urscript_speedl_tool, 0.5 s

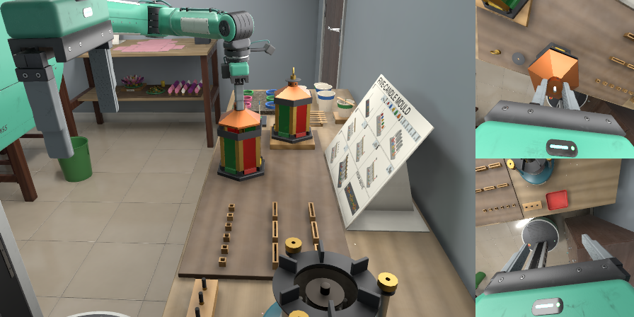R -164 141 376, 0 100 0, -7 0 -100, 110. L -8 351 1035, 1 100 0, 10 -1 -100, 31. Base. Camera 575, -2 45 89, 100 3 0

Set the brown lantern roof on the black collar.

speedl(in_tool([0.000, 0.000, 0.000, 0.00, 0.00, 0.00]), a=5) # right
rq_move(0) # right
speedl(in_tool([-0.001, 0.003, 0.014, 0.00, 0.00, 0.02]), a=5) # left
rq_move(206) # left
set_base([0.000, 0.000, 0.000])
